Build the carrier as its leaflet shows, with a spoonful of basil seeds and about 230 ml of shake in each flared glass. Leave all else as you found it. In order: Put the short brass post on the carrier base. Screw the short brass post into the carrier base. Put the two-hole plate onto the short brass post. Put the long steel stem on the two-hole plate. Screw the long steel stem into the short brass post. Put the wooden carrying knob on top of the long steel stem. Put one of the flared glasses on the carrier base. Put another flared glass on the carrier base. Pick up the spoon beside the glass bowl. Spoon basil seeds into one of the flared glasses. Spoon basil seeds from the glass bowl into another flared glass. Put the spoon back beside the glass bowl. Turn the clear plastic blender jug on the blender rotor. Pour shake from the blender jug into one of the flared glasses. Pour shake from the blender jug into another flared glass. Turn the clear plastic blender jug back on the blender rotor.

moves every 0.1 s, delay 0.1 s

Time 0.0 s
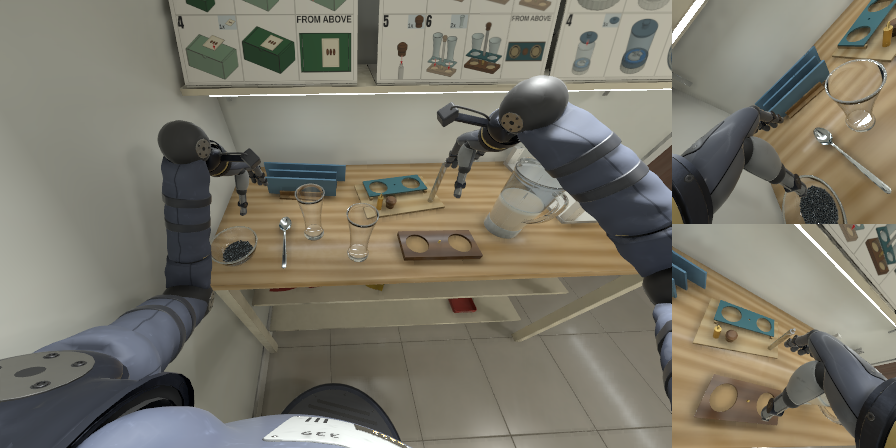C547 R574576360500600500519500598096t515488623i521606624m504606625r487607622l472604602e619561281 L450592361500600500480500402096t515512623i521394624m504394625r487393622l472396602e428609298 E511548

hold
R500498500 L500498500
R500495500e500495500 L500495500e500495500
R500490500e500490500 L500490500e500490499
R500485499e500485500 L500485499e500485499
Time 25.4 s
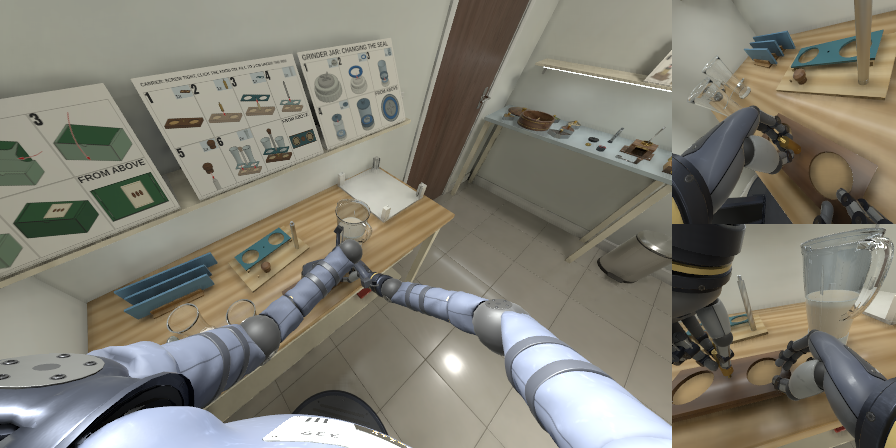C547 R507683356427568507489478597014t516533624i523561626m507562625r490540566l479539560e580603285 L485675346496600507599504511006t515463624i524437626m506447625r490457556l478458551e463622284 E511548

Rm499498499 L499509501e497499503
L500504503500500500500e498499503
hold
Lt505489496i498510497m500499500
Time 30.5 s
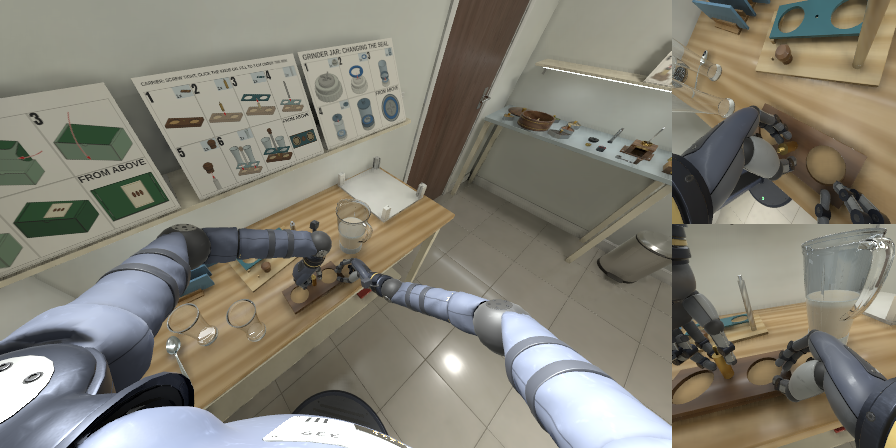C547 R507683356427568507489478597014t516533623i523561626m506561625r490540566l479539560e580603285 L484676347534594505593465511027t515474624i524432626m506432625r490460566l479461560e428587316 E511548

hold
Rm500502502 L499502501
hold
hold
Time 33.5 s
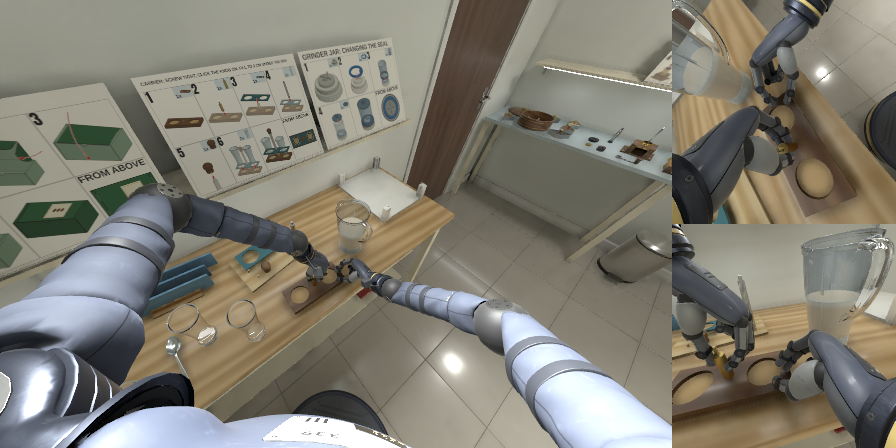C547 R507683356427568507489477597014t516532623i523561626m506561625r490540566l479539560e580603285 L484676347470594485417466456012t515467624i524440625m505439626r490457556l478459551e426567324 E511548

L501502499500540500500t500486496m500508497e495517494
Rt489488502m500503502 L500502499500543500500t500484495m500509496
L499501499499546501500t500481494i499506498m500510496
L499502499499549501500t500483494i499505498m500509495
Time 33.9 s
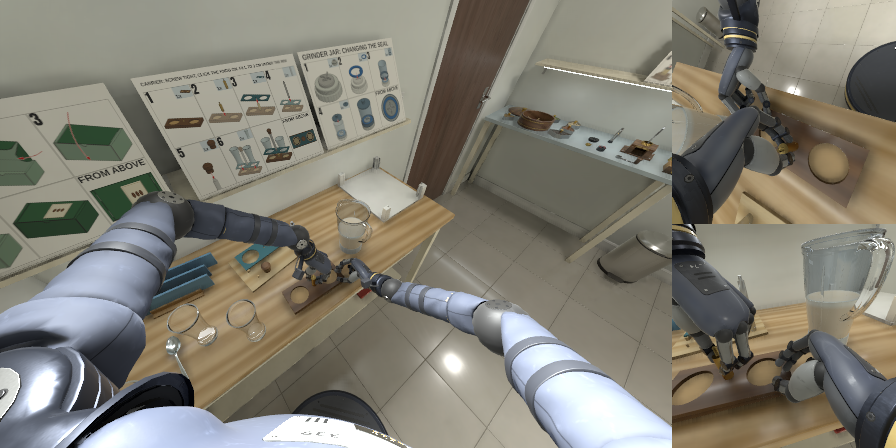C547 R507683356427568507489477597014t516532624i523561626m506561625r490540566l479539560e580603285 L484676347467594506407466513012t515467625i524440625m506439626r490457556l478459551e426573322 E511548

Rm499503502 L499502499499552501500t500487496i499503499m500508496
L498502499500553500500i499503499e514504503
Rt488488501 L498501500500553500500t500484495i499504499m500509496
L497501500500554501500t500482494i499505498
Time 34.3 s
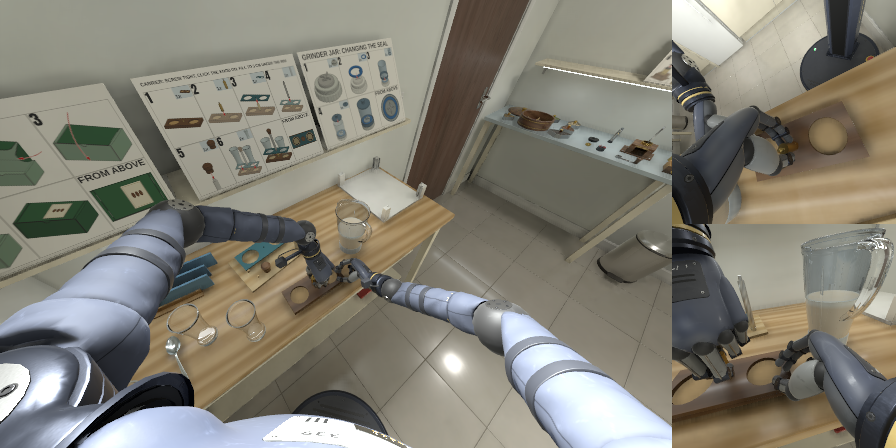C547 R507683356427568507489477597014t516532624i523561626m506561625r490540566l479539560e580603285 L484676347480594527441466574013t515467625i524440625m506439626r490457556l478459551e430576322 E511548

Rt489488501 L497501501500554501500i499506498m500510496e516499505
L497502502500554501500
L497501502500554501500
Rm500504502 L497501503501554501500e510494504
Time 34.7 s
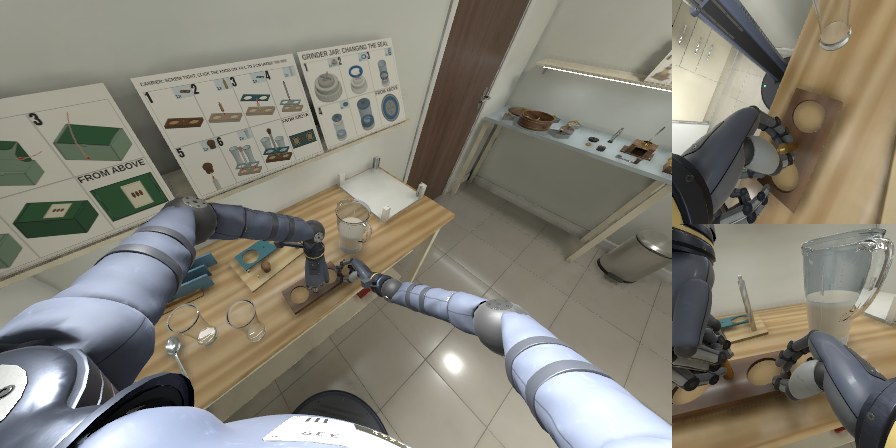C547 R507683356427568507489477597014t516533624i523561626m506561625r490540566l479539560e580603285 L484676347505594534512466593012t515467625i524440625m506439626r490457556l478459551e435575324 E511548

L498502504501552501500t500484495i499504499m500508496
L499501504501536501500t500493498i500502499m500504498
L499501503500515500500t500501500i500499500m500499500
Lt499502500i500499500m500498500
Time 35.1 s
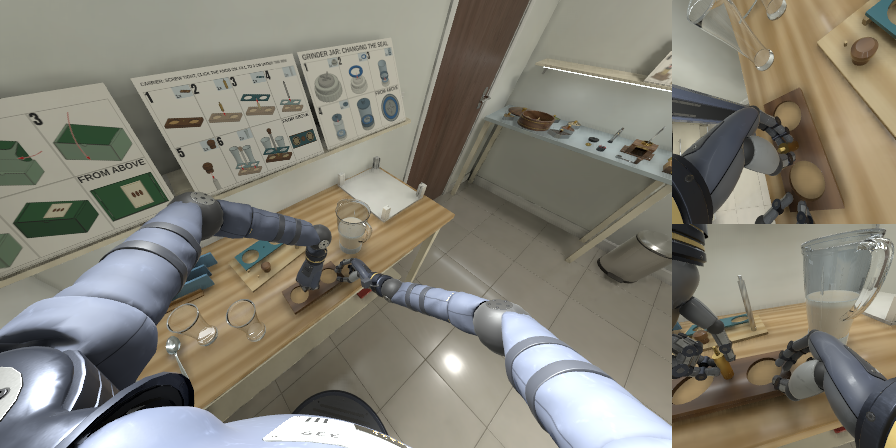C547 R507683356427568507489477597014t517533624i523561626m506561625r490540566l479539560e580603285 L484676347523594525564466569013t516467625i524439625m506439626r490457556l478459551e437573325 E511548

Lt499503500i500497500m500497500
Lt499504500i500496500m500495500
Lt500506500i500493500m500494500r500502503l500500502
Rt488488502 Lt500504500i500496501m500496500r500503504l500501503
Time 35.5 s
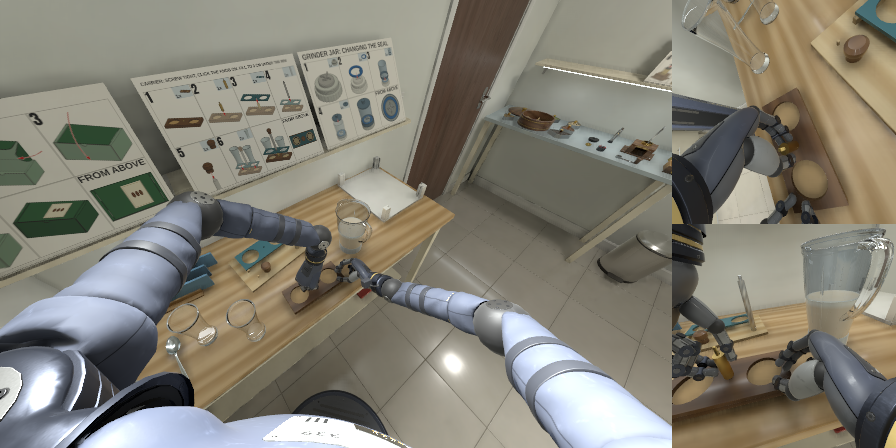C547 R507683356427568507489477597014t516533624i523561626m506561625r490540566l479539560e580603285 L484676347524594525564466569021t515471625i524436625m506435626r490457556l478459551e437573325 E511548

L500502503r500502506l501502506
Lr500501503l501502505
Rm499503502 L500502502500499500500r500500502l500500503
L500501502500482500500r500500502l500500502
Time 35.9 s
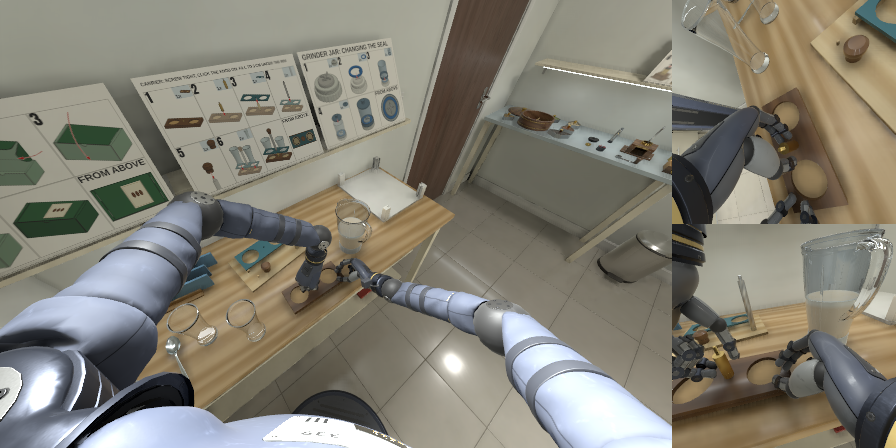C547 R507683356427568507489478597013t517534625i523561626m506562626r490540566l479539560e580603285 L484676347524594525564466569027t515474625i524432626m506432626r490460562l479461557e437573325 E511548

Rt488487500 L501501502500461500500l500500502e496504498
Rt488486500m499502502 L502502502499450500500r500500502
L503502502499447500500r500500502e491504496
L502502501500447500500r500500502
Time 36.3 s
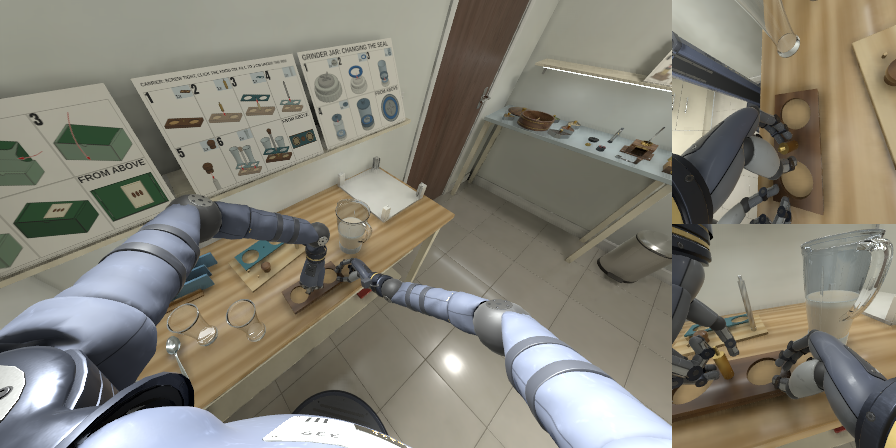C547 R507683356427568507489477597014t516532624i523561626m506561626r490540566l479539560e580603285 L484676347506594534517466593027t515474625i524432626m506432626r490460564l478461559e435576323 E511548

L502501503500447500500r500500502e487500497
Rm500504502 L502501503500447499500
L502501504500447499500e487498498
L502501504499447499500e487495498
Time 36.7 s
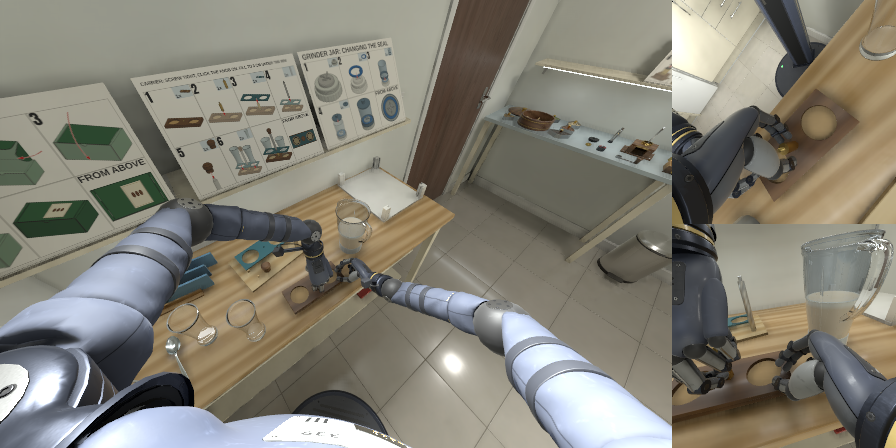C547 R507683356427568508489477597014t516532624i523561626m506561625r490540566l479539560e580603285 L484676347477594526438465570027t515474625i524432626m506432626r490460566l478461559e429576322 E511548

L501501504499447500500
Rt489488501 L501501504500448500500
L500502504500450500500
L500501504499452499500
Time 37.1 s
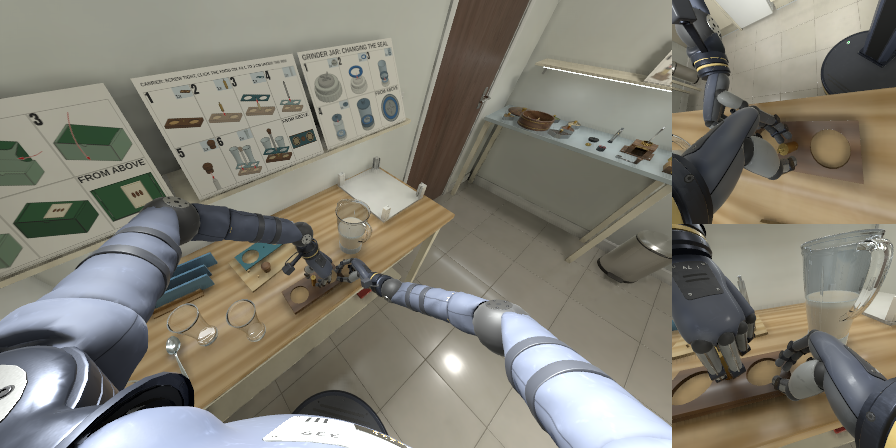C547 R507683356427568508489477597014t517532624i523561626m506561625r490540566l479539560e580603285 L484676347465594503407465507027t515474625i524432626m506432626r490460566l478461559e425573322 E511548

Rm500504502 L500502504499454499500e488503495
Rt488489501 L500501504500455500500e482517487
L499502504500452500500e481527482
L497501505500449500500e486523484
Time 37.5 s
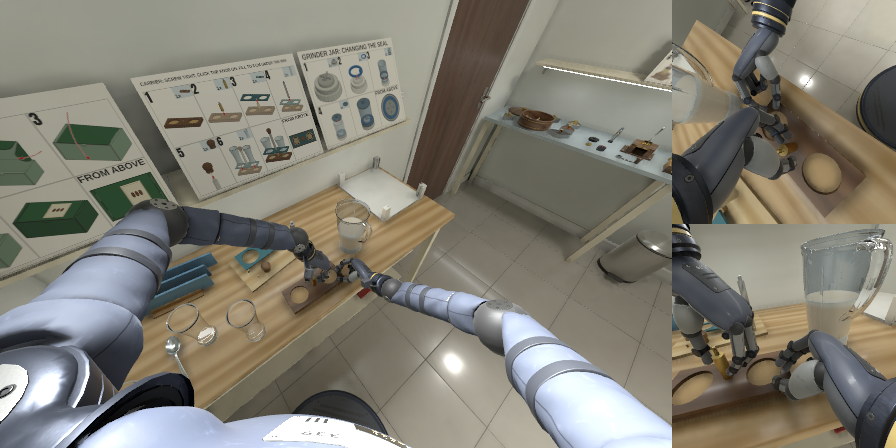C547 R507683356427568507489477597014t517532624i523561626m507561625r490540566l479539560e580603285 L484676347470594483418466453027t515475625i524432626m506432626r490460566l478461559e418579317 E511548

L497502505500448500500e492516489
L498502505500447500500e497514492
L498502503499446500500e501515493
L498501502499446500500
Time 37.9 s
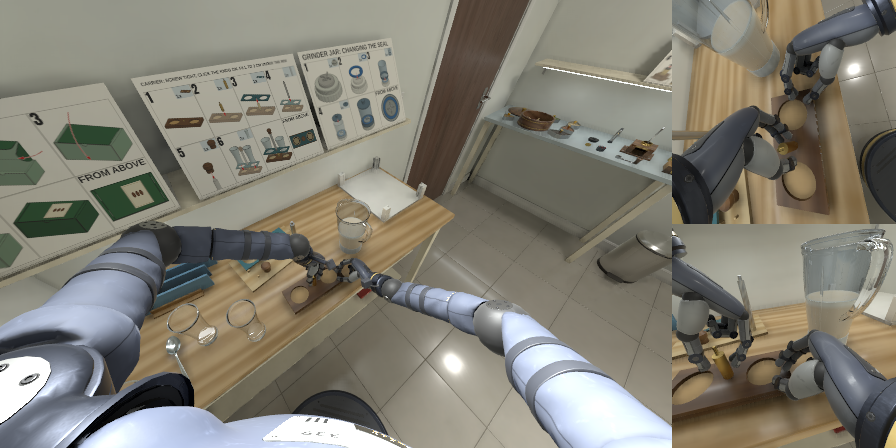C547 R507683356427568507489477597014t517533624i523561626m507562625r490540566l479539560e580603285 L484676347491594467475466409027t515475625i524432626m506432626r490460566l478461559e416585313 E511548

Rm499504501 L497502502500447500500
L497502502500447500500e510514496
L498502501499447500500
L498502500499447500500e514513498
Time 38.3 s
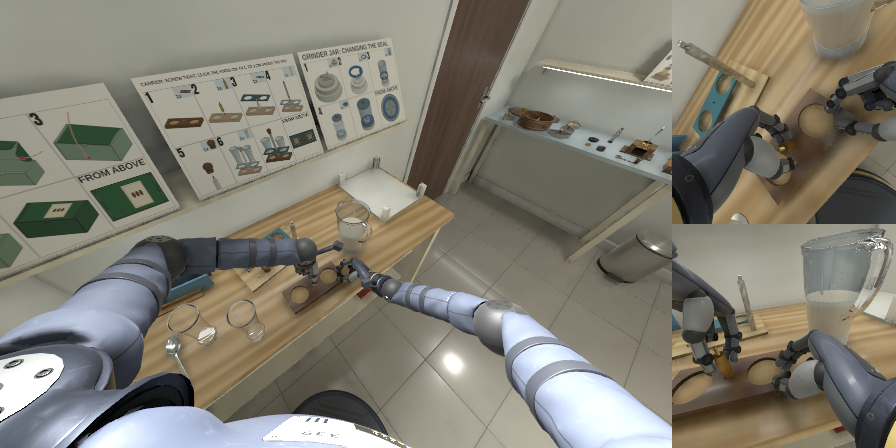C547 R507683356427568507489477597014t517533624i523561626m506563625r490540566l479539560e580603285 L484676348521594473555466424027t515475625i524432626m506432626r490460566l478461559e420592311 E511548

Rt488487501 L498502500499446500500
L499502500499446500500
Rm499502502 L499502499499447500500e515514496
L499502500500452501500
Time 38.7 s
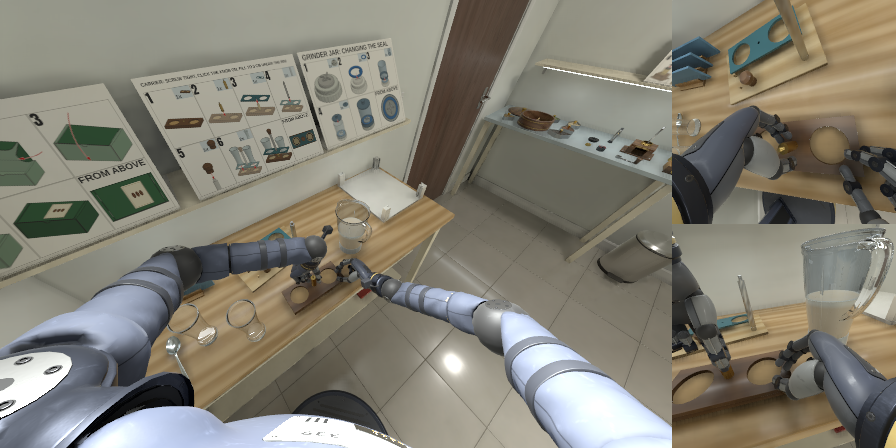C547 R507683356427568507489478597014t517533624i523561626m506563625r490540566l479539560e580603285 L484676347534594495593465487027t515475625i524432626m506432626r490460566l478461559e425598309 E511548

L500502502500471501500
hold
Rm500502502
L500501502
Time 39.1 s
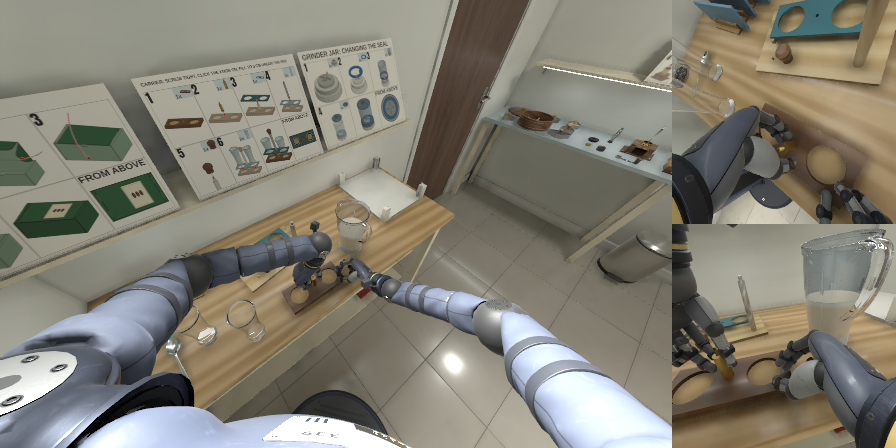C547 R507683356427568507489477597014t516533624i523561626m506562625r490540566l479539560e580603285 L484677347534594504593466511027t515475625i524432626m506432626r490460566l478461559e428600308 E511548

Lt500494500i499507500m500506500
hold
Rt488487500 Lt500494499i500508499m500506499
Lt500494499i500502499m500506499
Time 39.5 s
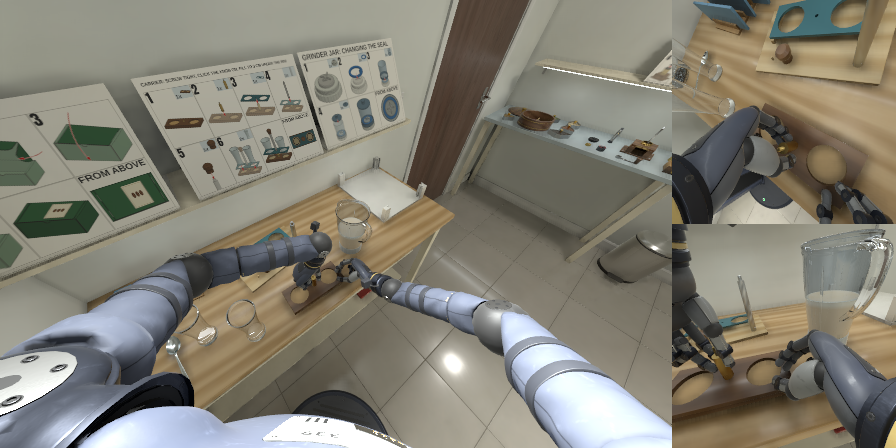C547 R507683356427568507489477597014t517532624i523561626m506561625r490540566l479539560e580603285 L484677347534594504593466511016t515469625i524438626m506437626r490460566l478461559e428600308 E511548

hold
Lt500497499i499504499m500502499
Rt488489501 Lt501491497i499507498m500504497r500500498l501500499
Lt501488496i499508498m500506497r500500497l501500497
L500501503500505499500
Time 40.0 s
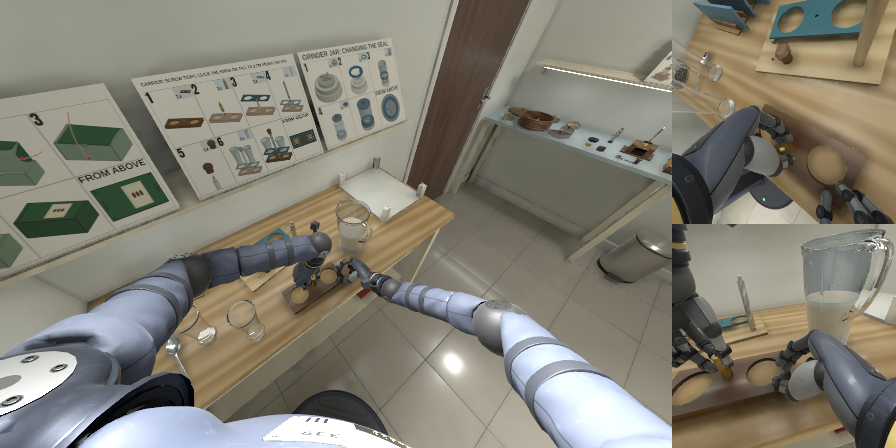C547 R507683356427568508489477597015t517532624i523561626m506561625r490540566l479539560e580603284 L484677347534594504594466510013t515467624i524440625m506438625r490460564l479461557e428600308 E511548

Rt488490501 L500501504500523499500r500500497
L501501505500541500500m499507497r500500497l500500498e490488506
Rm500504502 L501501505500550500500l500500498e488485507
Rt488490501 L502501505500551500500t501490497r500500497l500499498e487485506
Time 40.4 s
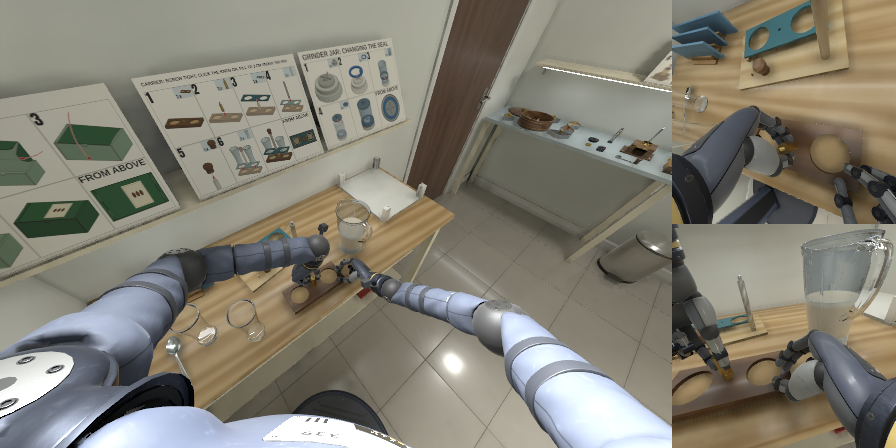C547 R507683356427568508489477597014t517532624i523561626m506561625r490540566l479539560e580603285 L484677347531594487586466463013t515467624i524440625m506438625r490460561l479461555e424596310 E511548

L502501504500551500500m500506498l501499498
Rt487490501 L502501504500551500500r500499497l500499498
Rt487490501 L503501504499551500500l500499498
L503501503499552500500r500499498e491485505
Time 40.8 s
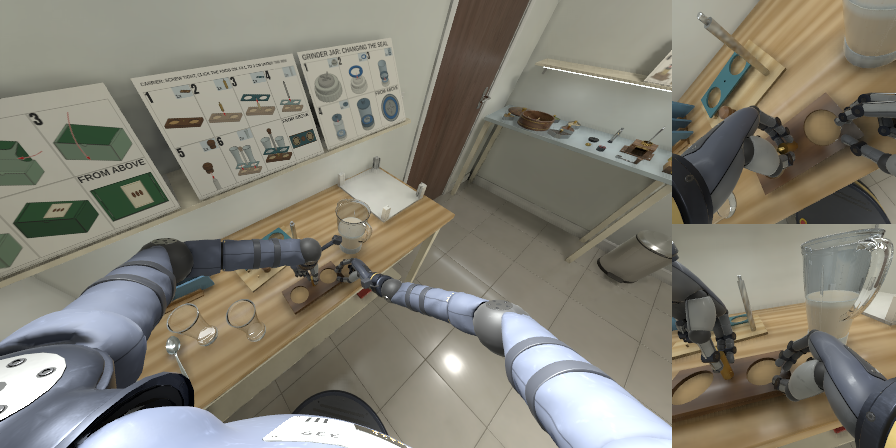C547 R507683356427568508489477597014t517533624i523561626m507562625r490540566l479539560e580603285 L484676348513594469537466414013t515467624i524440625m505438625r490459558l479459552e419590311 E511548

L503501502500552499500
Rt487490501 L503501502500551499500
Rm499502502 L503501501500551500500r499499499l500499499e498485507
L503501500500551500500t500489496m500507497
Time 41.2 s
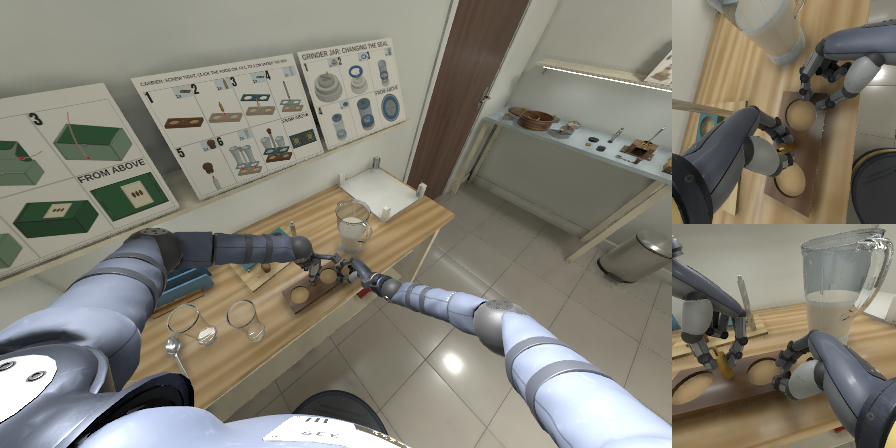C547 R507683356427568507489477597014t517533624i523561626m506562625r490540566l479539560e580603285 L484677347488594468466466412013t515467624i524440625m506438625r490459557l478459552e417584314 E511548

L503501500500550500500t500490497m500506497
L502501500499549500500t500489497r500499499
L502501500499548500500e510488510
L501501500500547500500
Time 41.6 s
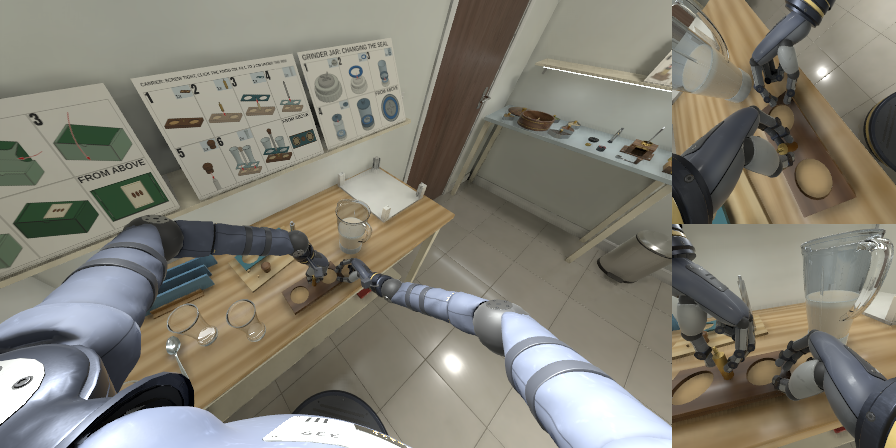C547 R507683356427568507489477597014t516533624i523561626m506562625r490540566l479539560e580603285 L484677347468594487413466465013t515468624i524441625m505439625r490457556l478458551e419579317 E511548

L500501500500548500500t501489497m501506498
L500501500500549500500t501488496
L499501499500550500500e511502504
L499501499499550500500t500490497i499504499m500505498
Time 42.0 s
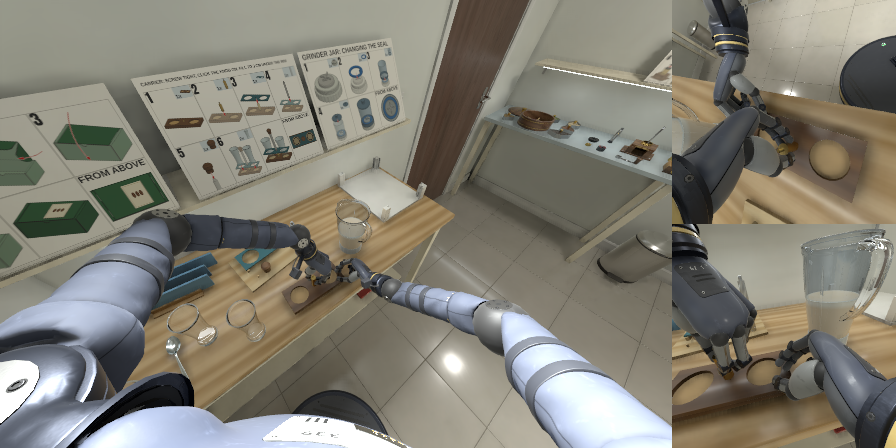C547 R507683356427568507489477597014t516533624i523561626m506562625r490540566l479539560e580603285 L484677347467594509409466523013t515468624i524441625m506439625r490457556l478458551e423579319 E511548

Rm500502502 L499501500499536501500t500495499i499502499m500502499
L500501501500516500500t500501500i500499500m500499500
L500501502500504500500t500502500i500498500m500498500
Lt500503500i500497500m500496500
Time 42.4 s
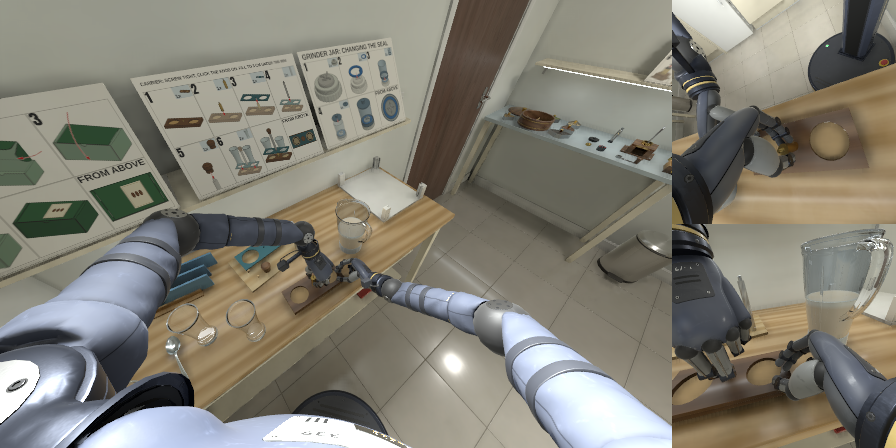C547 R507683356427568508489477597014t517533624i523561626m506562625r490540566l479539560e580603285 L484676347472594519421466552016t515470624i524440625m506438625r490457556l478458551e425580319 E511548

Lt500503500i500496500m500495500
Lt500504500i500494500m500495500r500502502l500501501
Li500495500r500502506l501502505
Lr500500505l500502503
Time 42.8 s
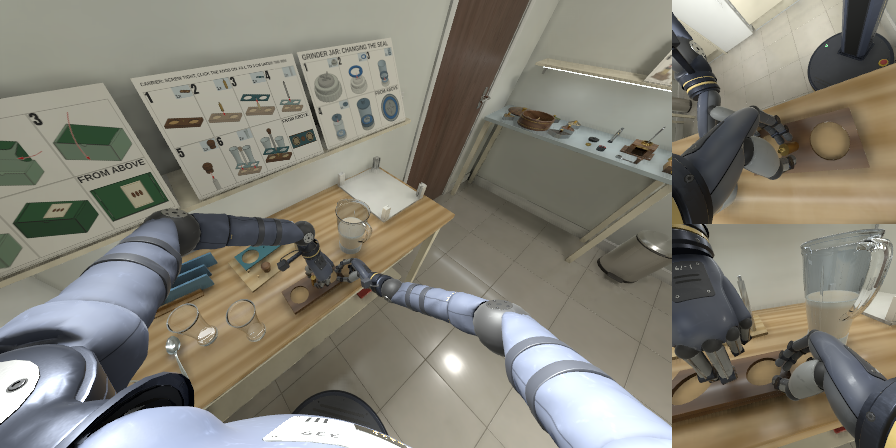C547 R507683356427568508489477597014t517533624i523561626m506562625r490540566l479539560e580603285 L484676347472594519421466552025t515474624i524434625m506433625r490459558l478459552e425580319 E511548

Lr500501504l501502506
L500502502499499500500r500500502
L500502503499484500500r500500502l501501504
L500501504500463500500r500500502e491495499
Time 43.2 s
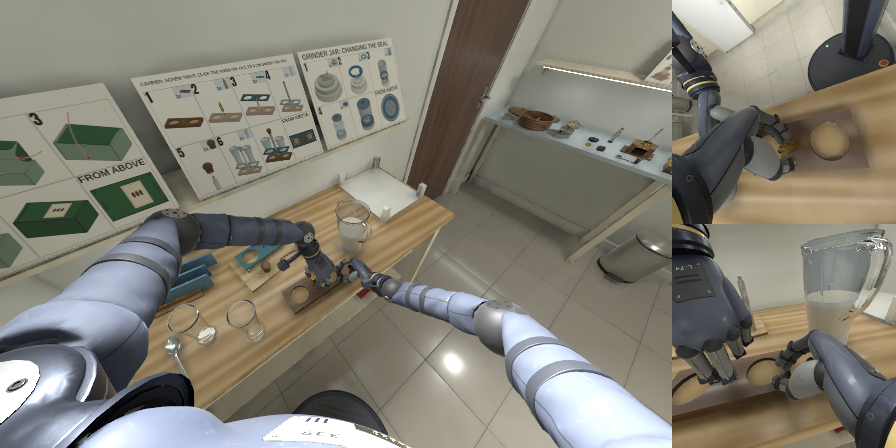C547 R507683356427568508489477597014t517533624i523561626m506562625r490540566l479539560e580603285 L484677347470594516417466544027t515474624i524433625m506432625r490459563l479461558e425580319 E511548

L500501505500451500500r500500502e489493499
L500501505500450500500r500500502l500500501
L500502504499451500500r500500502e486508491
L500501505499450499500e482523482
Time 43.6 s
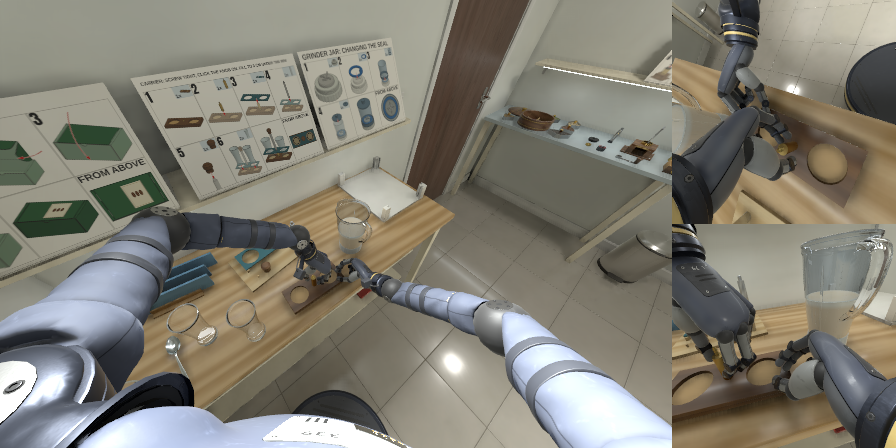C547 R507683356427568508489477597014t517533624i523561626m506562625r490540566l479539560e580603285 L484676347467594489411465470027t515474624i524433625m506432625r490459565l479461560e420579317 E511548

L498502504500448500500e485524481
L497501505500448500500
L498501505500448500500
Rm499502501 L498502504500447500500
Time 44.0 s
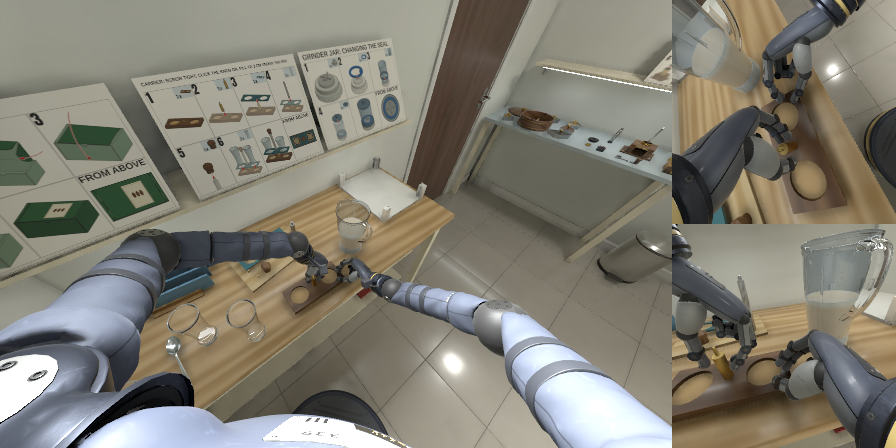C547 R507683356427568508489477597014t517533624i523561626m506562625r490540566l479539560e580603285 L484676348485594469458466416027t515474624i524433625m506432625r490459566l479461560e415588311 E511548

L498502503500447500500
L498502502499446500500e506514494
L498502502499446500500
L497502502500446500500
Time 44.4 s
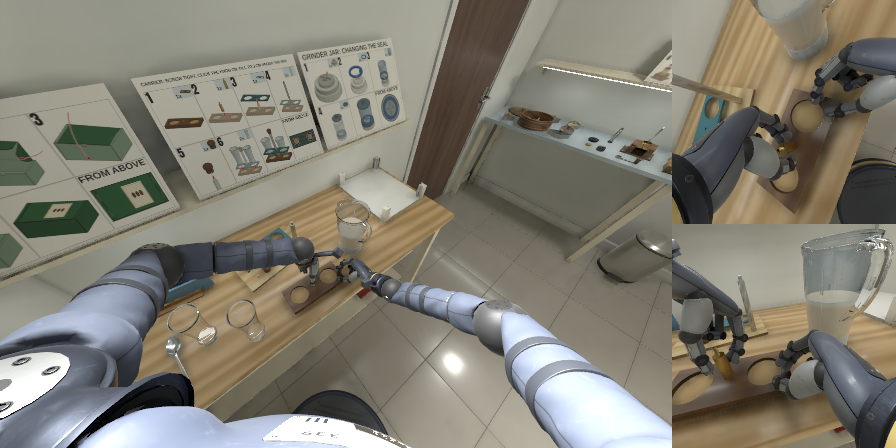C547 R507683356427568507489477597014t516533624i523561626m506562625r490540566l479539560e580603285 L484676348508594467522466409027t515474624i524433625m506432625r490459566l479461560e417594308 E511548

L497502501500446500500e513514496
L498502500499446500500
Rm500501502 L499502500499447500500
L499502499499447500500e517514496
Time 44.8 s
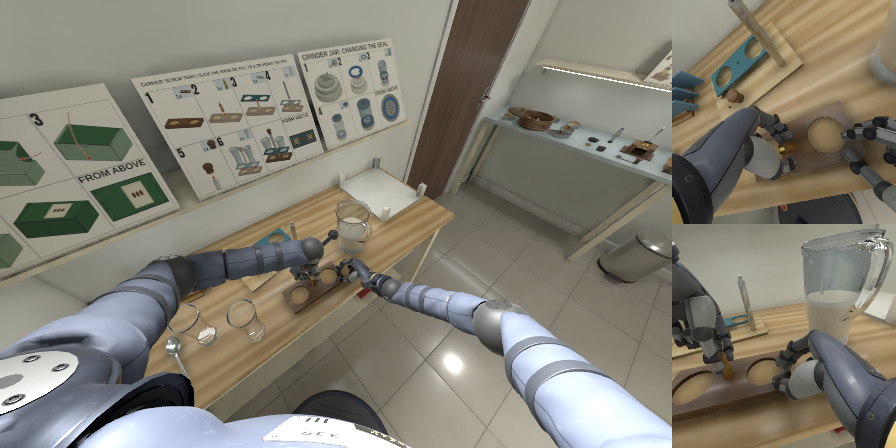C547 R507683356427568507489477597014t516533624i523561626m506562625r490540566l479539560e580603285 L484677347530594483581466452027t515474624i524433625m506432625r490459566l479461560e423601305 E511548

Rm500501501 L499502499499446500500
L499502500499446500500
L500502500499455500500
L500502501499476500500
